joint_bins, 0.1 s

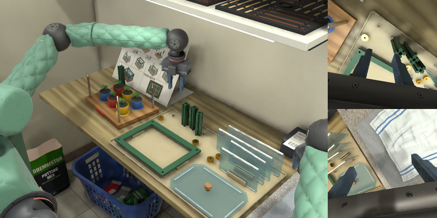R joints 113 80 -87 106 -80 93 -134, 679 -559 247, 31 14 -94, -27 -94 -23, 110. L joints 112 35 -100 92 108 -92 79, 825 135 175, -1 0 -100, 41 -91 -1, 41. Torso joints 493. Base. Camera -44 -835 920, 53 64 -55, 77 -64 0

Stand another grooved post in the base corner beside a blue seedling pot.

128 128 128 128 128 128 128 255 128 121 128 126 128 131 138 94 127 128 128 128
